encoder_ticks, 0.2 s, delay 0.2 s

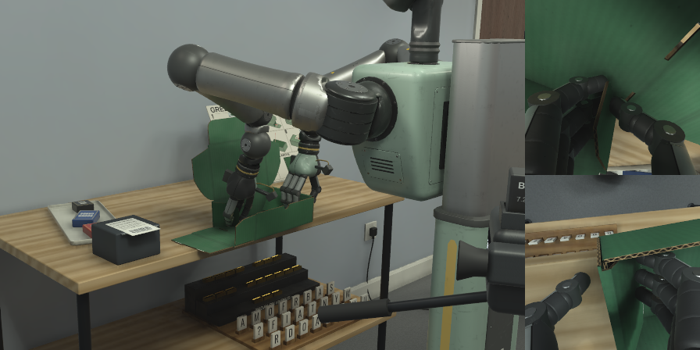R joints 107 27 -114 114 -62 6 87, 464 -72 803, 3 12 -99, 1 99 12, 46, tips 0 -33 145, 23 31 147, 0 31 146, -23 31 147. L joints 107 28 -120 117 -65 -18 112, 526 137 786, 36 4 -93, -41 90 -12, 0, tips 0 5 143, 23 -13 145, 0 -10 147, -23 -7 146. Torso joints 613. Base. Camera -768 1263 1302, 70 -68 -22, -69 -72 1
3262,2351,749,3349,1343,2113,3037,46,0,-33,145,23,31,147,0,31,146,-23,31,147,3260,2366,681,3384,1308,1838,3326,0,0,5,143,23,-13,145,0,-10,147,-23,-7,146,613,0,0,2048

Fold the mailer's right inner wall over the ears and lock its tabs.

3298,2174,687,3262,1264,2176,3067,46,0,-33,145,23,32,147,0,31,147,-23,29,147,3253,2360,676,3380,1307,1838,3325,0,0,-10,135,23,-12,146,0,3,141,-23,5,141,610,0,0,2048
